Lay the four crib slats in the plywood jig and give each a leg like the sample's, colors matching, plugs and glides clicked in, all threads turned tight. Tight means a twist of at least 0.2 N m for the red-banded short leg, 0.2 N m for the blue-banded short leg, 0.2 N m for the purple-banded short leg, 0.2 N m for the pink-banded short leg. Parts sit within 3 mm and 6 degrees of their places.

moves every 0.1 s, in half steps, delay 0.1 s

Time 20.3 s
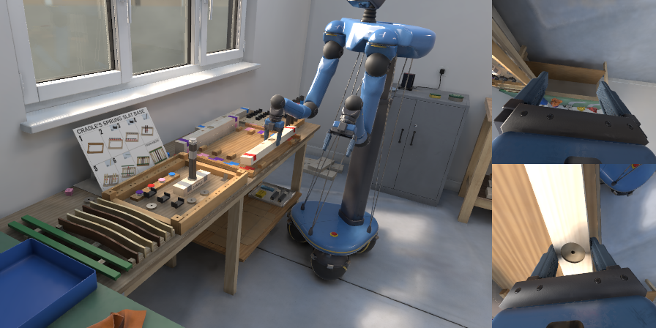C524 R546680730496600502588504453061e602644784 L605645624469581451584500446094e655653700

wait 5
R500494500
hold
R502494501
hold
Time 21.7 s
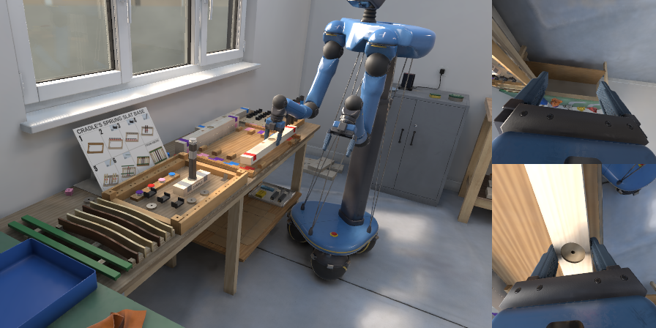C524 R546679730491599505587511453061e603645783 L605645624469581451584500446094e655653700

R500500500502500505500
R500496500
hold
hold
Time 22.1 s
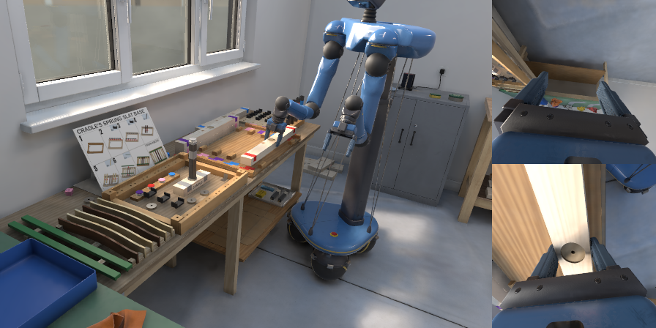C524 R546680730486599507587516454061e604645784 L605645624469581451584500446094e655653700

hold
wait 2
R502508501
R502520501
R502524501
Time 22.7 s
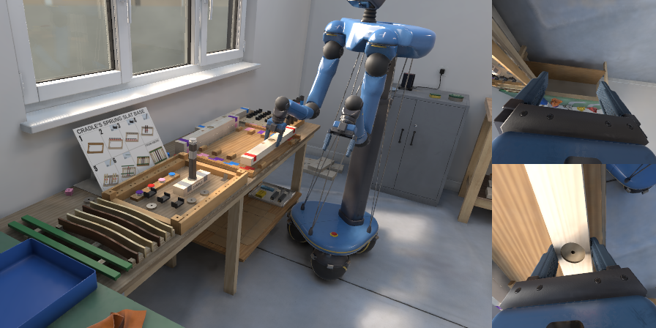C524 R546681730486599507587516454061e605645784 L605645624469581451584500446094e655653700

R502522501
R502518501
R502514501
R502510501
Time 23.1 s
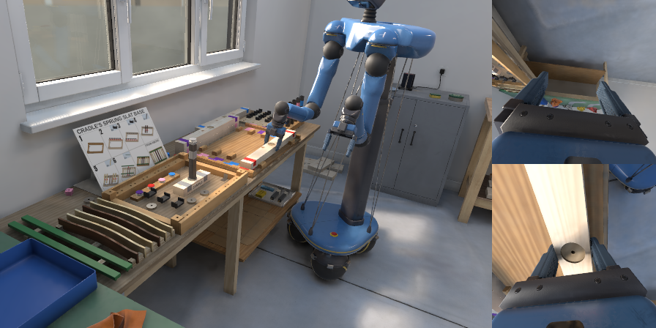C524 R546686730486599507587516454061e606646785 L605645624469581451584500446094e655653700

R502508501
R501502498
R501500498
hold
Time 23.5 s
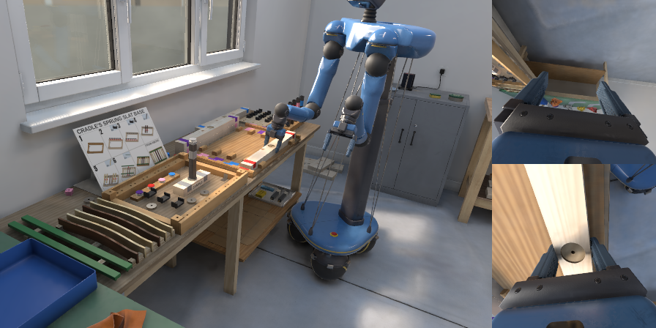C524 R546689730486599507587516454061e606646785 L605645624469581451584500446094e655653700

hold
R500504500500500500510
R500504500500500500507
hold
hold
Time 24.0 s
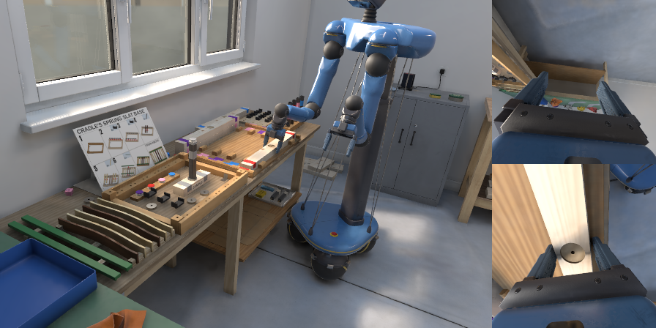C524 R547689730486599507587516454069e606646785 L605645624469581451584500446094e655653700

hold
hold
hold
hold
hold
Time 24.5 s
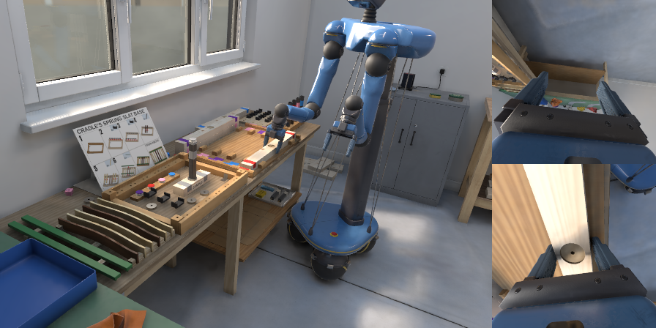C524 R546689730486599507587516454068e606646785 L605645624469581451584500446094e655653700

R500474500
R499450502500500500505
R490444513499500502500
R476452529499500502500
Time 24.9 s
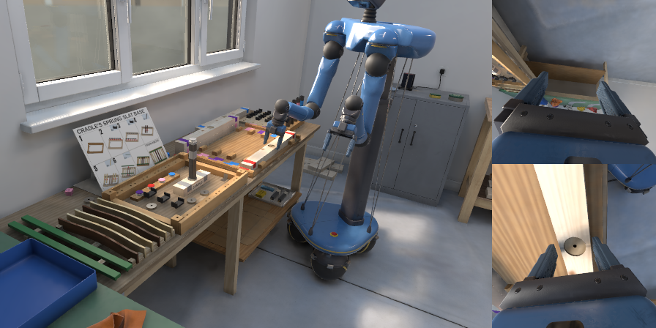C524 R546684730486599507587516454068e605646785 L605645624469581451584500446094e655653700

R460464552497500501500
R444478574497500503500
R436486592
R434490600
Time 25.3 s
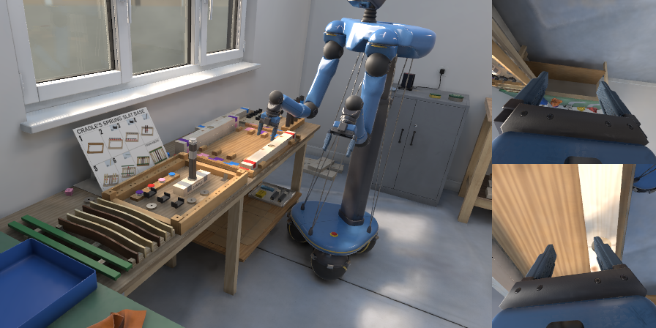C524 R536675744484599505587516453073e602646788 L605645624469581451584500446094e655653700

R433490604502498501500
R435492605503498499500
R437490604
R439490604503500497500
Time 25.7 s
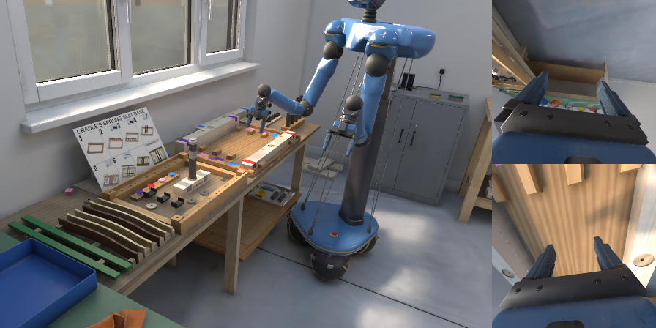C524 R523673764485599505588516454073e597646796 L605645624469581451584500446094e655653700

R438488606
R440486607503500497500
R442486608
R442488608503500499500
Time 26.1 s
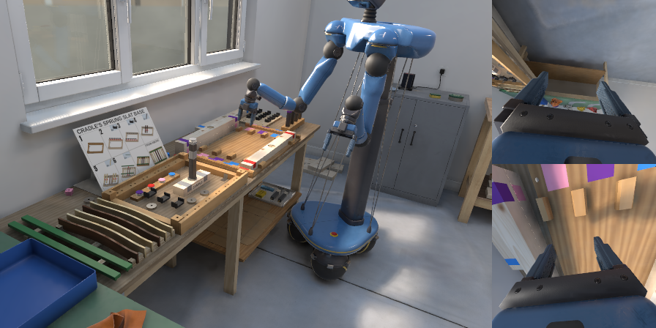C524 R508671791487599507588514455073e589643802 L605645624469581451584500446094e655653700

R442488608503498497500
R444488609
R446490609
R451494612502500501500
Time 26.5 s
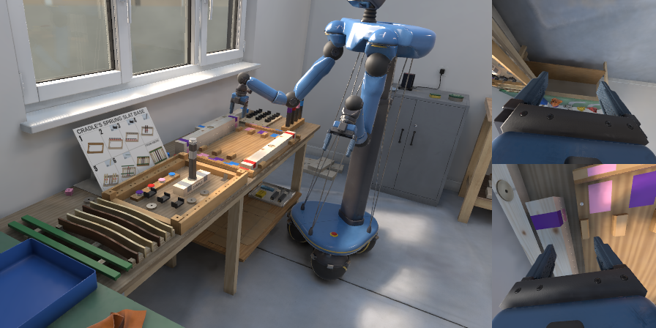C524 R495668815489599508589513456073e578638810 L605645624469581451584500446094e655653700

R457498614
R459502613503502503500
R461512610500502504500
R463522600500504504500
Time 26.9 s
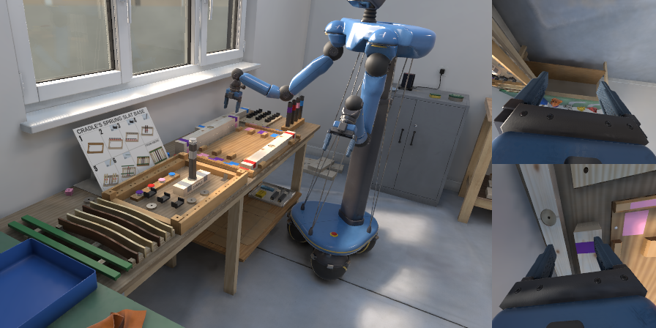C524 R486669840488599509588514455073e570631821 L605645624469581451584500446094e655653700

R467538575500506504500
R473550547500504504500
R484550521500504504500
R491538505
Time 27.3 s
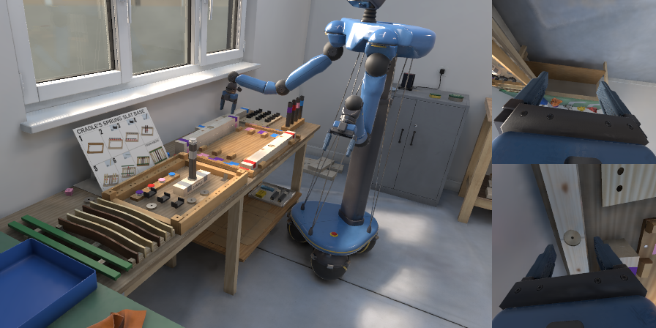C524 R479677855486599508587516453073e565624829 L605645624469581451584500446094e655653700

R498522499
hold
hold
hold
